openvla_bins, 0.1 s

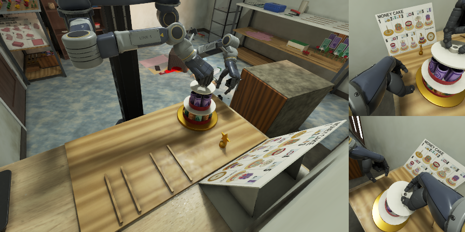R 126 -143 733, 12 57 81, 84 38 -39, 6, tips 16 32 123, 16 61 124, 7 44 63, -10 42 56, -22 41 51. L 240 -135 840, -43 82 39, -52 -58 63, 27, tips 15 -18 125, 15 -76 126, 6 -44 74, -10 -41 66, -21 -39 60. Base. Camera 607, 5 -72 -69

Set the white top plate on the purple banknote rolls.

127 129 130 128 128 128 0 128 128 128 128 128 128 128 128 128 128 128 128 128 128 128 128 128 128 128 128 128 72 128 128 128 128 128 128 128 128 128 128 128 128 128 128 128 128 128 128
